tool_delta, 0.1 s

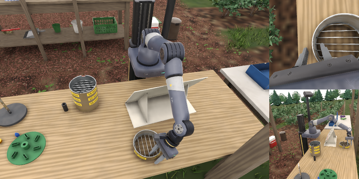R 141 802 324, -45 87 -21, -43 0 90, 40. Base. Camera 835, 4 72 70, 100 -5 0

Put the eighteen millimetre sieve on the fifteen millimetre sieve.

R501500500500500500460 B500500500
